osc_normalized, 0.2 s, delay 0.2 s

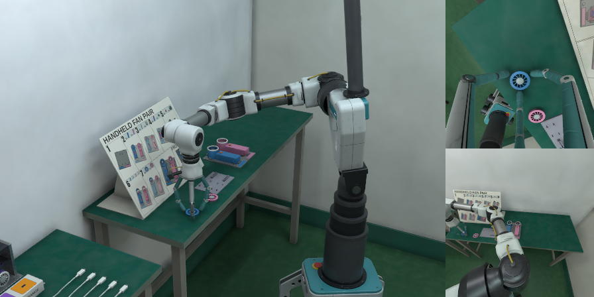R 602 121 13, 0 0 -100, 2 -100 0, 55, tips 0 -34 199, 30 17 200, -29 17 200. Base. Camera 551 1823 1097, -3 -90 -44, -100 3 0

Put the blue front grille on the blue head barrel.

[0.000, 0.000, 0.000, 0.000, 0.000, 0.000, 0.50, 0.000, 0.016, 0.000, -0.015, -0.010, 0.000, 0.016, -0.009, 0.000, 0.000, 0.000, 0.000]
